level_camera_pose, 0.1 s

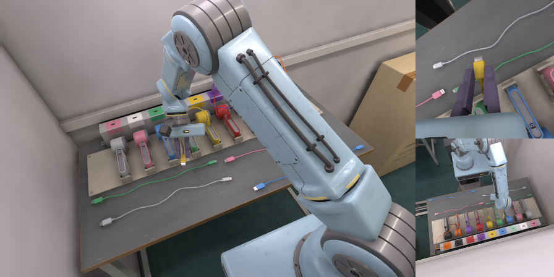R -122 536 436, 1 79 -61, -100 -1 -3, 15. Base. Camera 640, -6 73 68, 100 8 0
R470634359501579439400499497015 B500500500

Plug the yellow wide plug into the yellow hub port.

R470628370503589455400500492000
